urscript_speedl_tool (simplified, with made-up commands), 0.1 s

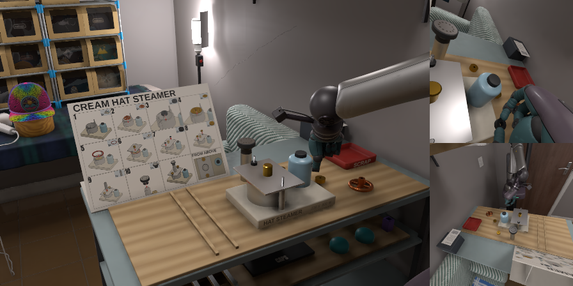R 240 454 871, 1 100 4, 27 -4 96, 5, tips 18 32 106, 19 60 108, 7 45 63, -10 43 56, -22 42 51. Base. Camera 586, -1 40 92, 100 2 0

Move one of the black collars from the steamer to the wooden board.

speedl(in_tool([-0.154, 0.094, 0.158, 0.01, 0.02, -0.39]), a=5)
rq_move(255)
set_thumb([0.000, 0.000, 0.000])
set_index([0.000, 0.000, 0.000])
set_middle([0.000, 0.000, 0.000])
set_ring([0.000, 0.000, 0.000])
set_little([0.000, 0.000, 0.000])
set_base([0.000, 0.000, 0.00])
